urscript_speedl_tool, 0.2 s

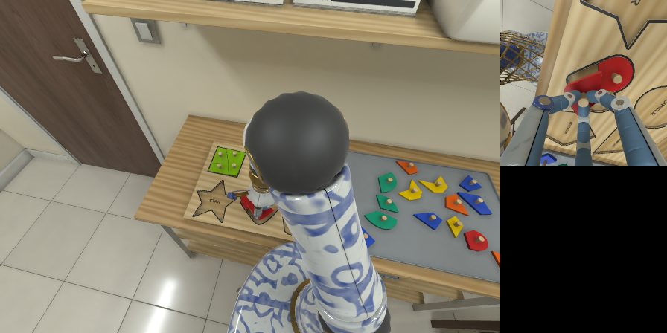R 36 693 316, 1 100 0, 33 0 94, 8, tips 0 -13 146, 10 7 146, -9 5 146. Base. Camera 1526, 0 82 57, 100 0 0

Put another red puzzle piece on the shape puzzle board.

speedl(in_tool([0.019, -0.004, 0.060, 0.01, -0.01, 0.03]), a=5)
rq_move(255)
set_thumb([0.000, 0.000, 0.000])
set_index([0.000, 0.000, 0.000])
set_middle([0.000, 0.000, 0.000])
set_base([0.000, 0.000, 0.00])
